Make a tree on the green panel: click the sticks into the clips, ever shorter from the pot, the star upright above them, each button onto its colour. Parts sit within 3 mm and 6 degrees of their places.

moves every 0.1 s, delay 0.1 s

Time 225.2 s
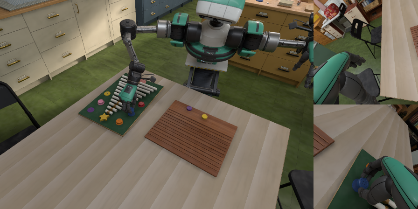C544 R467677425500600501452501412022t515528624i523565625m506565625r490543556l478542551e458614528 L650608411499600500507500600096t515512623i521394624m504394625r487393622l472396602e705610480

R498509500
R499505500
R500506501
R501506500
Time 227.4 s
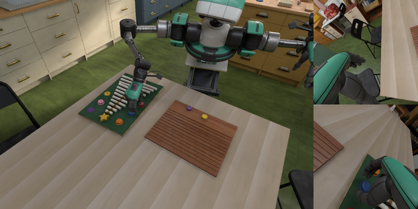C544 R478671424500600501457500410038t515520624i524573625m507574625r490541563l478540556e458612526 L650608411499600500507500600096t515512623i521394624m504394625r487393622l472396602e705610480

R553492499501495500500l501500502
R553494498501495500500
R554497498500495499500
R553497498500495499500l500499501
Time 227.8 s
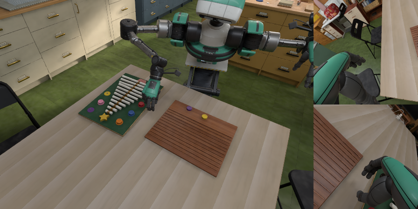C544 R500667423499600501463501407038t515520624i524573625m506573625r490540566l479540559e460609516 L650608411499600500507500600096t515512623i521394624m504394625r487393622l472396602e705610480

R554498498500495500500e514493466
R554499498500495500500e518491464
R554500498500495500500e520493464
R553500498500495500500e522495465
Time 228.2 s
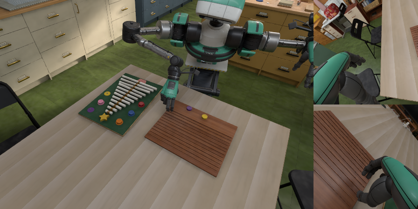C544 R523667422500600500470500405038t515520624i524573625m506573625r490540566l479539560e466606501 L650608411499600500507500600096t515512623i521394624m504394625r487393622l472396602e705610480

R553504499501495500500e526497464
R553503498500494499500e529497466
R551506498500495499500
R548507498500495500500
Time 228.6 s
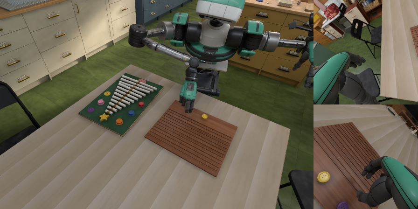C544 R546668421500600501478501403038t515520624i524573625m506573625r490540566l479539560e478604486 L650608411499600500507500600096t515512623i521394624m504394625r487393622l472396602e705610480

R540509499500495500500
R531510499499496499500
R519509499499497499500
R510508500500497500500e507501495
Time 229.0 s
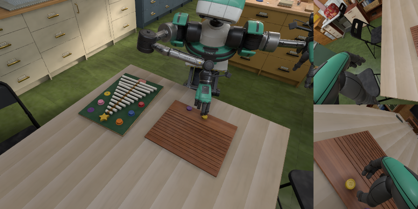C544 R563671420500600501484500401038t515520624i524573625m506573625r490540566l479539560e489607476 L650608411499600500507500600096t515512623i521394624m504394625r487393622l472396602e705610480

hold
hold
hold
R500500500
